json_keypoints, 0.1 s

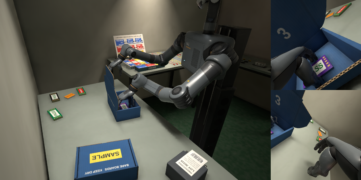R 579 -307 139, -1 -1 -100, 98 20 -1, 61, tips 17 8 123, 27 85 124, 6 85 124, -16 85 121. L 548 -30 19, -1 2 -100, -98 -18 0, 69, tips 17 -4 124, 27 -89 124, 6 -91 124, -16 -87 121. Base. Camera 664 915 644, -18 -87 -46, -98 19 3
{"right": {"points": [580.2, -306.3, 259.2, 539.8, -315.4, 139.5, 619.0, -299.4, 138.9], "thumb": [16.7, 7.9, 123.3], "index": [27.1, 85.5, 124.3], "middle": [5.6, 85.0, 124.3], "ring": [-16.0, 84.9, 121.1]}, "left": {"points": [548.7, -32.0, 138.9, 504.1, -37.8, 19.1, 591.6, -21.7, 18.8], "thumb": [16.7, -4.0, 123.5], "index": [27.4, -88.5, 124.4], "middle": [5.6, -90.5, 124.1], "ring": [-16.2, -87.4, 120.9]}, "base": [0.0, 0.0, 0.000]}

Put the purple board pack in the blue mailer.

{"right": {"points": [580.0, -306.2, 259.0, 539.5, -315.4, 139.4, 618.9, -299.3, 138.7], "thumb": [16.7, 8.1, 123.3], "index": [27.1, 85.9, 124.3], "middle": [5.6, 84.9, 124.3], "ring": [-15.9, 84.3, 121.1]}, "left": {"points": [548.9, -31.6, 143.8, 504.6, -37.3, 24.0, 591.3, -21.4, 23.6], "thumb": [16.9, -5.1, 123.5], "middle": [5.6, -90.8, 124.1], "ring": [-16.5, -88.0, 120.9]}}
